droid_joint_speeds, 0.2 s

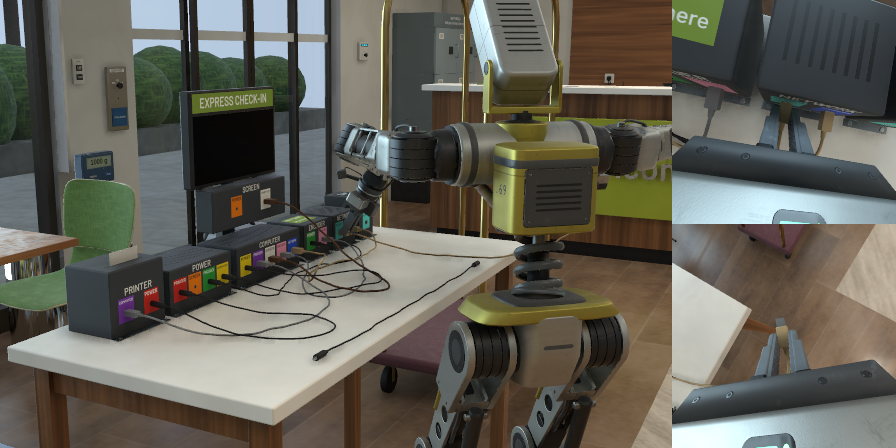R joints 100 75 -107 102 75 -56 33, 514 -394 115, 50 0 -87, -1 -100 0, 14. L joints 90 10 -116 46 -103 69 -89, 659 201 52, 34 37 -87, 74 -68 0, 14. Torso joints 390. Base. Camera -1536 764 523, 95 -23 -20, -24 -97 0

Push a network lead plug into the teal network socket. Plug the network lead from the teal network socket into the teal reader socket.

[0.00, 0.00, 0.00, 0.00, 0.00, 0.00, 0.00, 1.00, 0.00, -0.01, 0.00, -0.01, 0.00, 0.00, 0.00, 0.78, 0.000, -0.002, -0.001, 0.00]
